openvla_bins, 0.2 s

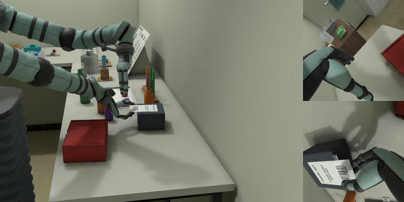R -83 31 1462, 85 -9 52, -8 95 29, 26, tips 13 20 105, 18 59 105, 3 59 105. L -100 -48 1234, -1 94 33, -12 -33 94, 80, tips 13 7 104, 17 -86 105, 3 -85 105. Base. Camera 1383, 0 -94 -34

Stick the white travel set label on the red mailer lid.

128 128 128 128 128 128 70 128 131 128 128 126 128 128 127 128 128 128 128 128 128 128 251 128 128 128 128 128 128 128 128 128 128 128 128
